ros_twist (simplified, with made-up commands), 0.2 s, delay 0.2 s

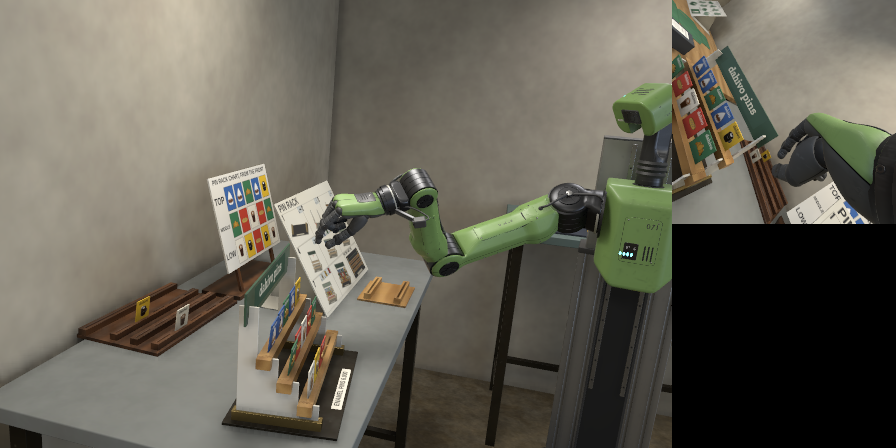R 552 -605 229, 9 -56 -82, 71 -54 45, 0, tips 20 40 124, 21 67 126, 5 35 76, -9 33 67. Base. Camera 1633 -94 552, -88 -40 -23, -43 90 7

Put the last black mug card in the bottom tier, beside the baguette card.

twist: {linear: {x: -0.002, y: -0.003, z: 0.003}, angular: {x: 0.00, y: 0.00, z: 0.00}}
gripper: {position: 0.000}
thumb: {thumb_x: 0.000, thumb_y: 0.000, thumb_z: 0.000}
index: {index_x: 0.000, index_y: 0.000, index_z: 0.000}
middle: {middle_x: 0.000, middle_y: 0.000, middle_z: 0.000}
ring: {ring_x: 0.000, ring_y: 0.000, ring_z: 0.000}
cmd_vel: {linear: {x: 0.246, y: -0.007}, angular: {z: -0.33}}
